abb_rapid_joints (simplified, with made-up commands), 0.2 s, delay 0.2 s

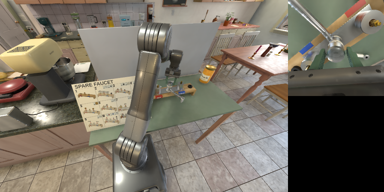R joints 36 41 69 0 70 -3, 480 -385 163, 1 0 -100, 54 84 1, 52. Torso joints 540. Base. Head -14 46. Camera -90 -21 662, 68 -16 -72, -24 -97 0
MoveAbsJ [36.1,40.7,69.3,0.3,69.7,-3.4], v10, fine, tool0;
g_MoveTo 52.0;
Set_torso [540.1];
Set_base [0.0,0.0,0.0];
Set_head [-13.7,45.7];

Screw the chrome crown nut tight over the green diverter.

MoveAbsJ [36.1,40.9,68.9,0.3,70.3,-51.6], v10, fine, tool0;
Set_base [0.0,-0.2,0.0];
